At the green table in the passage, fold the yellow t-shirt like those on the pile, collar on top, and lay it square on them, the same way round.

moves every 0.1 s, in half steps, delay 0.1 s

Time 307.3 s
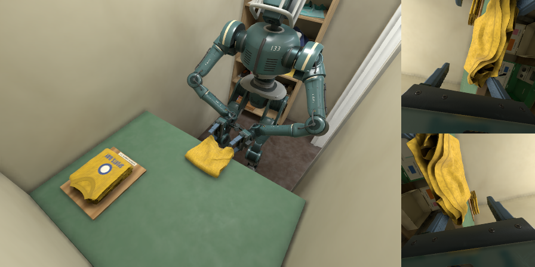C546 R520704433440500420500400500080e499668516 L544703413425500434500600500080e639660418

R502516499501498502491 L499516498500500500491
R499516498 L499516498
R497516500500500500491 L499516498500500500491
R500516500 L498516501
R500516500500500500491 L498514501499500498491
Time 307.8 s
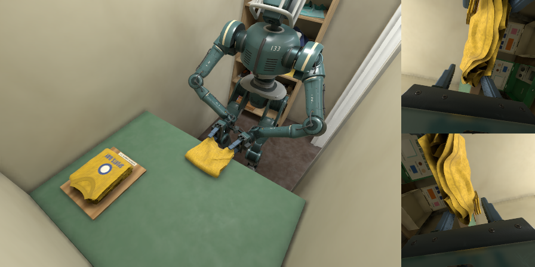C546 R520708433440500420500400500058e500669516 L544707413425500434500600500058e638662420

R500510500 L499508498
R500504500500500500491 L500504497500500500491
R500500500
R500500500500500500491 L500500500500500500491
hold
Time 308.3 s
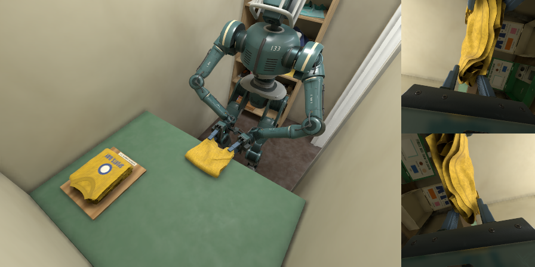C546 R520710433440500420500400500037e502670517 L544709413424500434500600500036e638663420

R500500500500500500491 L500500500500500500491
hold
R500500500500500500491 L500500500500500500492
hold
R500500500500500500493 L500500500500500500493
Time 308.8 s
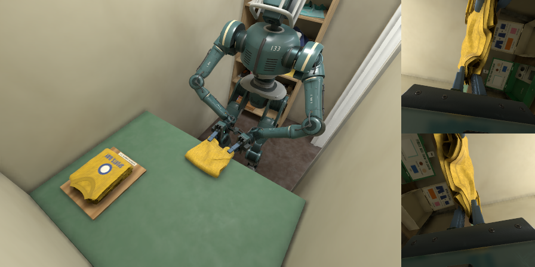C546 R520710433440500420500400500016e502670517 L544709413424500434500600500016e638663420

hold
R500500500500500500496 L500500500500500500496
hold
hold
hold
R500500500500500500497 L500500500500500500497
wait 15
R497490500503500498500e489488496 L497490500503500498500
